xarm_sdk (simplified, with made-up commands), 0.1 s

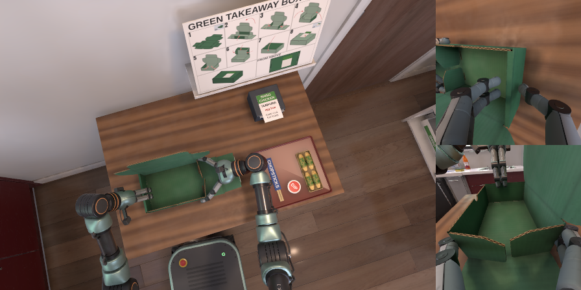R 533 -88 43, -2 93 -36, 100 2 0, 126, tips 0 -83 140, 12 81 141, -12 81 142. L 510 119 72, 7 -42 -90, -4 90 -43, 29, tips 0 25 145, 12 -21 146, -12 -20 146. Base. Camera 418 -143 1147, 21 -4 -98, -20 -98 0
right.set_servo_cartesian([533.4, -88.4, 43.2, -180.0, -69.1, 91.4])
right.set_gripper_position(850)
right.move_thumb(0.0, -83.1, 139.9)
right.move_index(11.5, 81.4, 141.3)
right.move_middle(-11.5, 80.6, 142.1)
left.set_servo_cartesian([510.5, 118.6, 72.3, -154.6, 2.9, -176.1])
left.set_gripper_position(193)
left.move_thumb(0.0, 25.4, 145.4)
left.move_index(11.5, -20.6, 146.3)
left.move_middle(-11.5, -20.2, 146.2)
base.move(0.0, 0.0, 0.0)

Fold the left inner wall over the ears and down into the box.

right.set_servo_cartesian([533.5, -89.2, 42.9, -179.7, -69.0, 91.1])
right.move_thumb(0.0, -66.6, 146.9)
right.move_index(11.5, 72.8, 145.3)
right.move_middle(-11.5, 62.9, 148.2)
left.set_servo_cartesian([519.1, 123.1, 95.9, -153.3, 4.5, -174.8])
left.move_thumb(0.0, 24.0, 145.5)
left.move_index(11.5, -22.1, 146.9)
left.move_middle(-11.5, -22.1, 146.6)
